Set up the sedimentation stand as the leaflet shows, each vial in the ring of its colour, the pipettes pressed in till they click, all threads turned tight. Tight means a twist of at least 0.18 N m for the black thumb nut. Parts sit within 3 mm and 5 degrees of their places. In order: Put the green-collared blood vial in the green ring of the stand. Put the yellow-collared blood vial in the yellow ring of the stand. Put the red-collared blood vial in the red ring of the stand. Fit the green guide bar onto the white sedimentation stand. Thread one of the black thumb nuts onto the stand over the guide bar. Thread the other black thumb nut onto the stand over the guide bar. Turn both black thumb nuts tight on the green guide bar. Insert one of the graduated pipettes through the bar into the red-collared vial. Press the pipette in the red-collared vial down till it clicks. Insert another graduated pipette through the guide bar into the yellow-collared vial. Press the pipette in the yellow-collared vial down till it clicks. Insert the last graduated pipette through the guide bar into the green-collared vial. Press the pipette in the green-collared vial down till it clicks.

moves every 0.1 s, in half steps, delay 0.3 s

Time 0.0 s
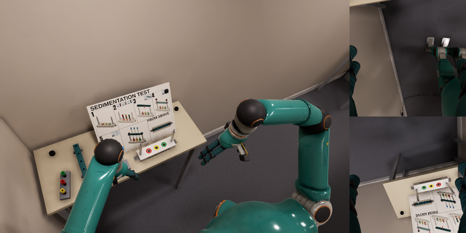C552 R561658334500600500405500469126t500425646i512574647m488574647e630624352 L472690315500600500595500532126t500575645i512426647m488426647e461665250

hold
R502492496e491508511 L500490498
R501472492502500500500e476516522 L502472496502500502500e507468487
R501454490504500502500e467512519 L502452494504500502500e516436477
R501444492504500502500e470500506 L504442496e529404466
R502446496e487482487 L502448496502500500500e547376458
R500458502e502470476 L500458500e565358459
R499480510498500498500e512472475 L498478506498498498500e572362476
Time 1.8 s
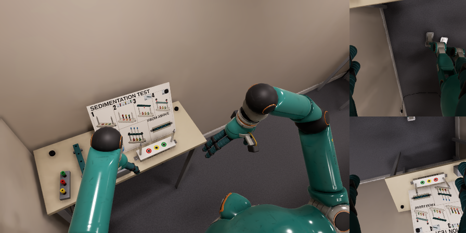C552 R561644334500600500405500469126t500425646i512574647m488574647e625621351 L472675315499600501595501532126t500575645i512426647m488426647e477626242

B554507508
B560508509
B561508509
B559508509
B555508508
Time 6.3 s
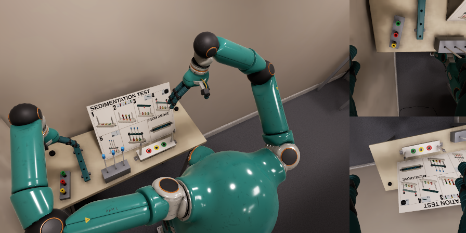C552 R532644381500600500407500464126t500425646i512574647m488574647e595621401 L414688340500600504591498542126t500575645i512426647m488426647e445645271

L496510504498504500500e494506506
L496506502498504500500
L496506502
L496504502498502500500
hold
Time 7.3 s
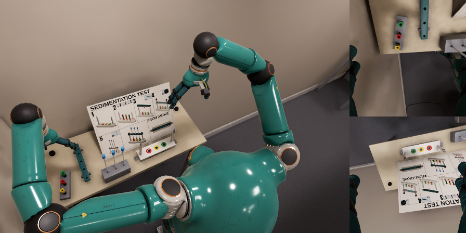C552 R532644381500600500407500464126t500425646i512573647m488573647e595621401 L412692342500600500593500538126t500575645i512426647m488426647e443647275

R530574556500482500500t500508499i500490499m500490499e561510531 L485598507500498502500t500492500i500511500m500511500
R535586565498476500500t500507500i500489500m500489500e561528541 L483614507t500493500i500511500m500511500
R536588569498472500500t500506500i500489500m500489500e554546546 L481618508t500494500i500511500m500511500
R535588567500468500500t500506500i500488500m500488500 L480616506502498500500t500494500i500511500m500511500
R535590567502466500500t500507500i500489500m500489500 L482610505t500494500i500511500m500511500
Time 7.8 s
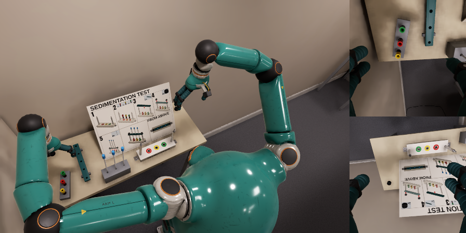C552 R538659392500600500413500452098t500441646i512556647m488556647e608624408 L409713343500600500592500538099t500560646i512444647m488444647e442649276

R533592568500464500500t500508500i500489500m500489500 L488584503t500493500i500511500m500511500
R528588570500464500500t500508500i500488500m500488500 L492552503500500502500t500492500i500511500m500511500
R522588571500462500500t500509500i500488500m500488500e530558526 L496524500t500491500i500512500m500512500
R514592571500460500500t500509500i500488500m500488500e522556520 L498508500t500491500i500512500m500512500
R506592572502460500500t500509500i500494500m500494500e513556517 Lt500491500i500512500m500512500
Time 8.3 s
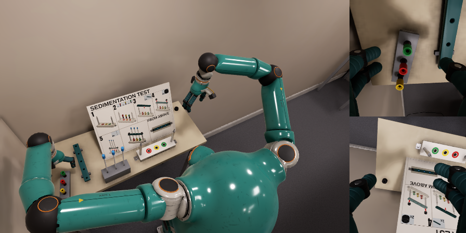C552 R547683411500600500432500427072t500451646i512539647m488539647e620641419 L405737344500600500592500539073t500550646i512460647m488460647e439654281

R500592572502460500500t500511500i500494500m500494500e503556516 Lt500491500i500513500m500513500
R494592573500460500500t500512500i500496500m500496500e493558515 Lt500489500i500506500m500506500
R488590573502462500500t500508500i500499500m500499500e485556511 Lt500488500i500506500m500506500
R480588574502464500500t500508498i500491498m500491498e474558506 Lt500487500
R476590574502464500500t500504500i500498500m500498500e466562503 Lt500496499i500504499m500504499
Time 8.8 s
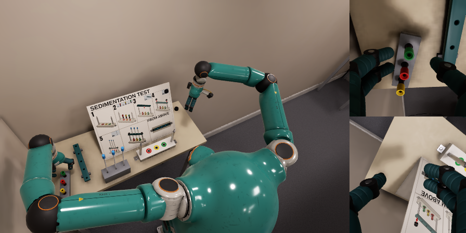C552 R548708431501600499463499407045t500466646i512528647m488528647e623656424 L405738344500600500592500539042t500536646i512477647m488477647e439654282

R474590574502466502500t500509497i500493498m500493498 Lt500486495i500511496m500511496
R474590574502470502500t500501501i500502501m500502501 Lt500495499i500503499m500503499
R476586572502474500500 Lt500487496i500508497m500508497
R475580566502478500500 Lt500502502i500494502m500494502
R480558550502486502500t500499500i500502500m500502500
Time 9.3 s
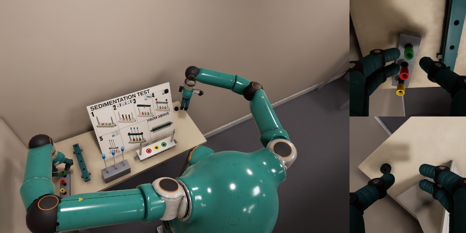C552 R542732450500600500493500400029t500476644i512522646m488522646e613672425 L405738344500600500592500539017t500520643i512485645m488485645e439654282

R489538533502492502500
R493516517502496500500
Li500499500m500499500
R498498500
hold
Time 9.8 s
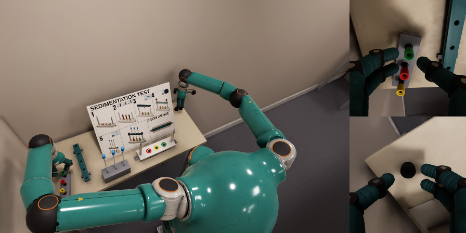C552 R539747462501600500505500400035t500473645i512525647m488525647e601680422 L405738344500600500592500539024t500521645i512480647m488480647e439654282

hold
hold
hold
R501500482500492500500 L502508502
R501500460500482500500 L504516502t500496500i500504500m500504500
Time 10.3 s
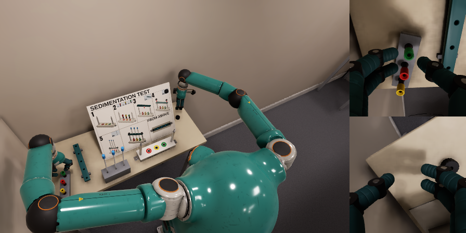C552 R538747462501600500505500400035t500473645i512525647m488525647e601680422 L405738344500600500592500539025t500521645i512480646m488480646e439654282

R504502429500464502500e545492512 L504522502t500495500i500505500m500505500
R505502409498450502500e549490512 L504524502
R506502419498456500500 L502522502t500495500i500505500m500505500
R504504444498472498500 L502520500t500495500i500505500m500505500
R500500472 L500510500t500495500i500505500m500505500
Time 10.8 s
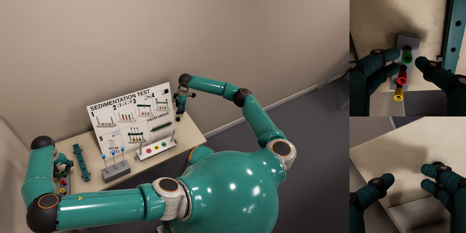C552 R539746449500600501529501404035t500473645i512525647m488525647e609679424 L406742344500600500592500539017t500517645i512484647m488484647e438655283

L500504500t500499500i500501500m500501500
Lt500496499i500503499m500503499
Lt500493497i500505498m500505498
Lt500491496i500507497m500507497
hold
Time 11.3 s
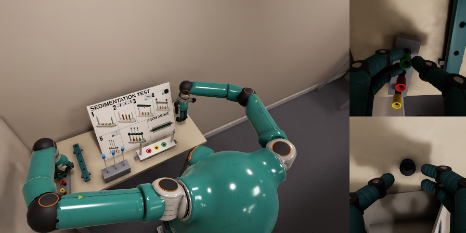C552 R539747441500600500541500409035t500473645i512525647m488525647e612679424 L406745345500600500592500539009t500513646i512488647m488487647e438656283

L500498500t500492496i500507497m500508497
R500506502 L500484500t500492497i500507498
R500516502t500504500i500496500m500496500 L502470502500498500500
R502524502t500511500i500489500m500489500 L517468513500496500500
R502528502t500503499i500497499m500497499 L536470529500492500500
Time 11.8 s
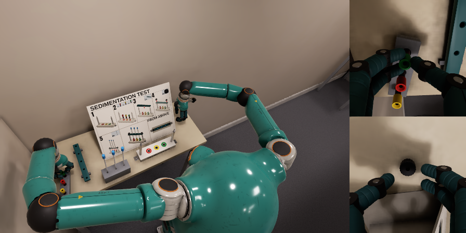C552 R539747442500600500541500409035t500473645i512525647m488525647e612679424 L406744344500600500592500539005t500511645i512489646m488489646e438656283

R500526504t500502500i500498500m500498500 L560472545500486500500
R500520504t500501500i500499500m500499500 L579472560500480498500e498496522
R500510502t500505499i500496499m500496499 L590474569500476498500e495496535
Rt500502500i500497500m500497500 L596474573498472498500
Rt500502500 L596472571498468500500
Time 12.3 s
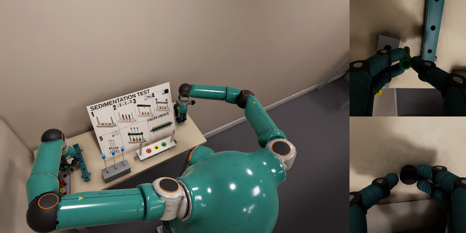C552 R539754442501600500541500409024t500479645i512520646m488520646e611683424 L418736353500600501588500548005t500511645i512489646m488489646e438654284

Rt500503500m500498500 L596476567500466500500
Rt500507498i500496499m500495499 L597474563500462500500
Rt500509497i500493498m500493498 L603472558500460498500
Rt500508497 L607472554500460498500
Rt500509497i500492497m500492497 L610474547500460498500e506494572
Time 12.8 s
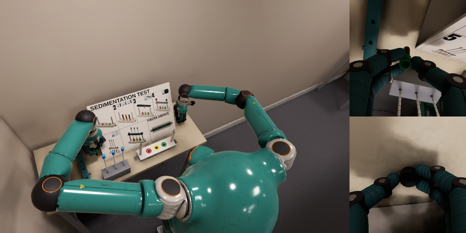C552 R539754442501600500541500409019t500482645i512518647m488518647e611683424 L443728372499600500570500572005t500511645i512489646m488489646e436655298

L611474539498458500500e510490573
L613474531498458500500e514490573
Ri500493498 L616470525500458498500e520488573
L616474519500458498500e524486574
L618474515500460500500
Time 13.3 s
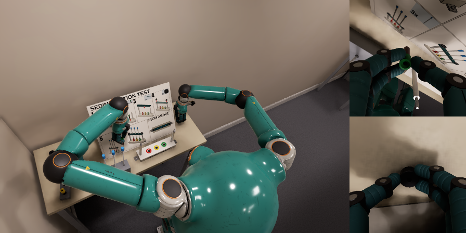C552 R539754442500600500541500409017t500483645i512516646m488517646e611683424 L473721384499600500539500592005t500511645i512489646m488489646e438654317

L619476511500462500500
L617480511500464498500
L613494511498464498500
L591524509498470500500
L569556509500474500500e539516559
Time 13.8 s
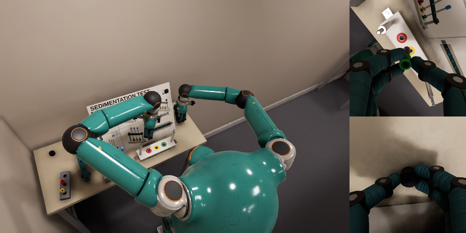C552 R539754442500600500541500409017t500483645i512516646m488517646e611683424 L505714387500600501505499600005t500511645i512489646m488489646e447650339

L539586505500476498500e521534540
L516598501500478498500
L502584500500486500500
L500554500502492500500
L500524500
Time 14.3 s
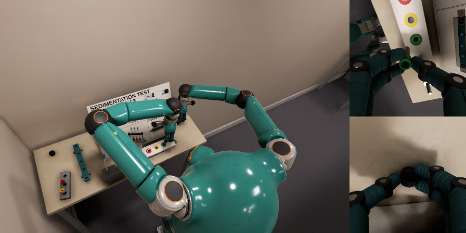C552 R539754442501600500541500409017t500483645i512516646m488517646e611683424 L521731389500600499481501598005t500511645i512489646m488489646e456656354

L500508498500498500500
hold
hold
L497500512498500500500
L494500523496500502500
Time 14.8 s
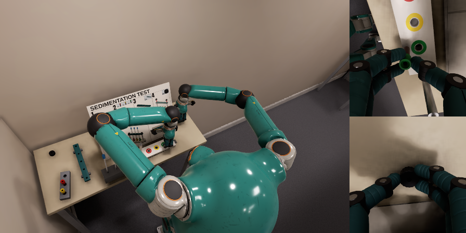C552 R539754442500600500541500409017t500483645i512516646m488517646e611683424 L521738389500600500477500597005t500511645i512489646m488489646e456660355

L492500527
L494498527496500502500
L497498516
L498500506
L498508500
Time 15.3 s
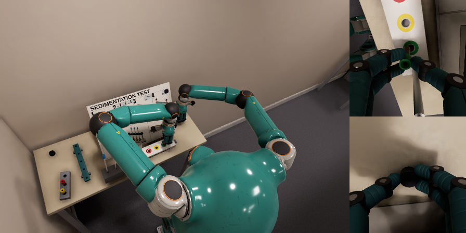C552 R539754442500600500541500409017t500483645i512516646m488517646e611683424 L519738394499600497476502597005t500511645i512489646m488489646e458661357

L500516500
L500524500
L500528500
L500526500
L500520500
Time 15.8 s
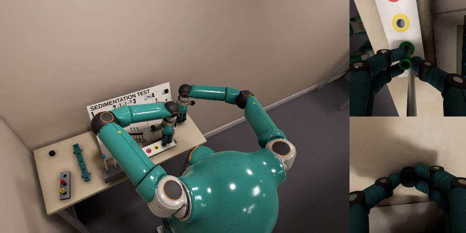C552 R539754442500600500541500409017t500483645i512516646m488517646e611683424 L519741394498600497477503597005t500511645i512489646m488489646e458663358

hold
hold
L500500500
hold
Lt500494497i500505498m500505498
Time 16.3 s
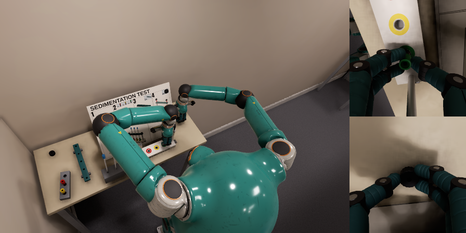C552 R539754442500600500541500409017t500483645i512516646m488517646e611683424 L519745394498600497477503597005t500511645i512489646m488489646e458665358

Lt500498499i500502499m500502499
L500498500t500501500i500499500m500499500
Lt500502500i500498500m500498500
L500496500t500503500i500497500m500497500
L500480500t500504500i500496500m500496500
L500460500t500507500i500492500m500492500
L500428500500494500500m500494500
L498400498500486500500e497438482
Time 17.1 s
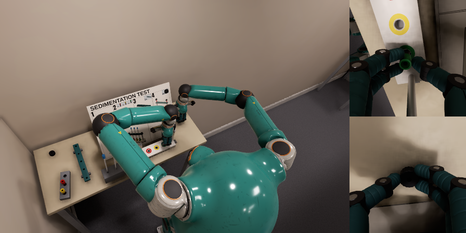C552 R539754442500600500541500409017t500483645i512516646m488517646e611683424 L519744394498600497477503597011t500514645i512487646m488486646e458664358

L484392495500482500500t500502500
L465402491500482500500
L434432483500480500500
R500500500 L408464477500476500500
L390494475500472500500
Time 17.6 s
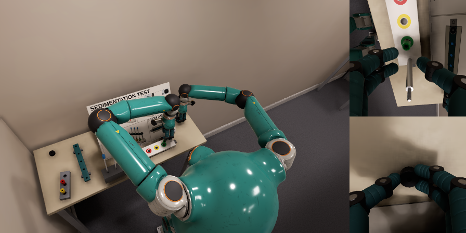C552 R539754442500600500541500409017t500483645i512516646m488517646e611683424 L517722394499600498467502594024t500521645i512480646m488480646e455651351

L384510473500470500500
L381518471500470502500e459504409
L383518471500468502500
L383518467500468502500
L385518461500466500500
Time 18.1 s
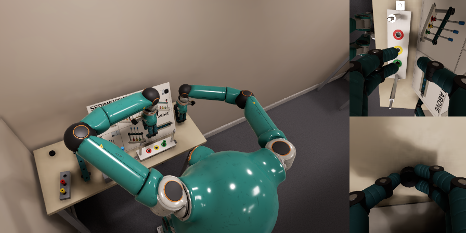C552 R539754442500600500541500409017t500483645i512516646m488517646e611683424 L490716388500600498445502584025t500521645i512479646m488480646e442650328

L388518453502466500500
L391518444502466502500
L397518436502466502500
L402518430500466502500
L409518421500468502500
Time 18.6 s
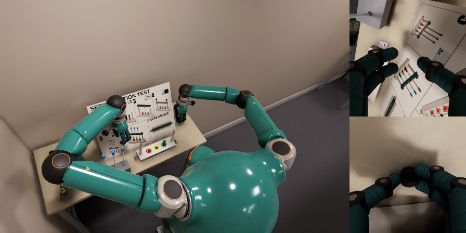C552 R539754442500600500541500409017t500483645i512516646m488517646e611683424 L459721377500600499422501563025t500521645i512479646m488480646e437652304

L415518414502468500500
L421516410502470500500
L424516406500472500500
L424518406500474502500
L422518406502476502500
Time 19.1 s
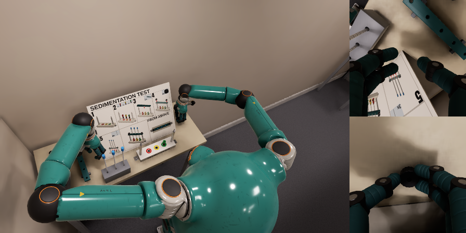C552 R539754442500600500541500409017t500483645i512516646m488517646e611683424 L434726356500600500407500536025t500521645i512479646m488480646e440650281

L427522410502478500500e522496450
L433528415500482500500
L453532444500488502500
L475532468500492502500
L491520489500496500500
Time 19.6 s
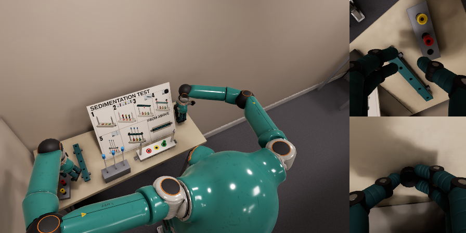C552 R540754442500600500541500409017t500483645i512516646m488517646e611683424 L414731332500600501401500515025t500521645i512479646m488480646e446649266

hold
hold
hold
L502508500
L504518498t500497500i500504500m500503500
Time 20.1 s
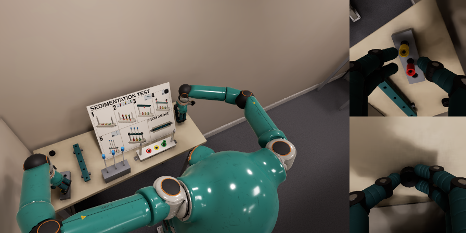C552 R540754442500600500541500409017t500483645i512516646m488517646e611683424 L409737325500600501400500510025t500521645i512479646m488480646e446649266

L504526496t500496500m500504500
L504528496i500505500
L502526498t500496500i500505500m500504500
L500520498t500496500i500505500m500504500
L500512498t500496500i500505500m500504500
L500504500t500496500i500505500m500504500
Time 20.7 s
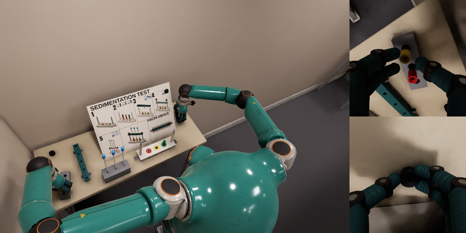C552 R540754442500600500541500409017t500483645i512516646m488517646e611683424 L410742324500600501400500510017t500518645i512484646m488483646e445649267

Lt500496500m500504500
Lt500499500i500501500m500501500
Lt500497498i500502498m500503498
Lt500495497i500504498m500505498
L500498500t500494497
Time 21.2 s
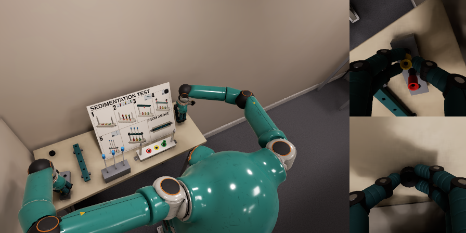C552 R540754442500600500541500409017t500483645i512516646m488517646e611683424 L410744324500600501400500510008t500513646i512489647m488487647e445649268

L500482500t500493498i500504499m500506498
L500460500t500494498
Rm500494499 L502426500500504500500
L504398502498508500500
L511386513498510500500e514496477
